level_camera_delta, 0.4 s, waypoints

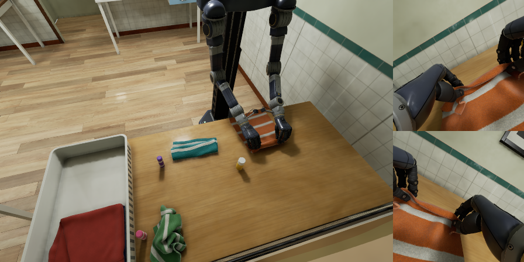R 346 886 542, 34 82 -47, 21 -55 -80, 3, tips 18 38 124, 22 57 126, 4 54 126, -12 49 122, -27 51 110. L 485 884 577, -7 81 -58, -21 56 80, 1, tips 14 -38 125, 21 -54 127, 5 -54 127, -12 -48 122, -28 -49 109. Base. Camera 1733, -1 80 59, 100 1 0

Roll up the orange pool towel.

R500499501500500500497t501531485i498482492m501491495r499499500 L501500501500500500499t506466483i498522491m499511494r499501499l500500500 B544500498
